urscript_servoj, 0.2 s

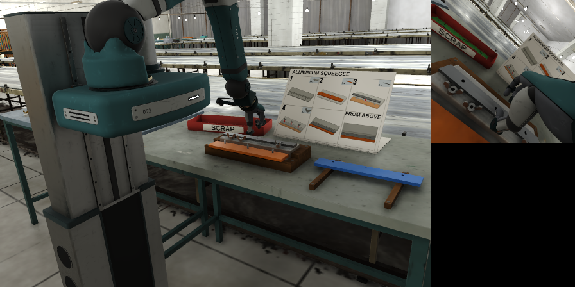R joints -92 58 107 -29 2, 23 576 88, -3 13 -99, 0 99 13, 20, tips 16 22 106, 17 71 107, 6 43 73. Torso joints 831. Base. Camera 640 -432 460, -59 74 -33, 79 61 -6
servoj([-1.6061, 1.0143, 1.8615, -0.5070, 0.0425])
rq_move(201)
set_thumb([0.016, 0.022, 0.106])
set_index([0.017, 0.071, 0.107])
set_middle([0.006, 0.043, 0.073])
set_torso([0.831])
set_base([0.000, 0.000, 0.0000])

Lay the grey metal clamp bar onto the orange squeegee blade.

servoj([-1.6049, 1.0375, 1.8423, -0.5099, 0.0419])
rq_move(196)
set_thumb([0.016, 0.020, 0.106])
set_index([0.017, 0.072, 0.108])
set_middle([0.006, 0.043, 0.074])
set_base([0.000, 0.000, -0.0001])
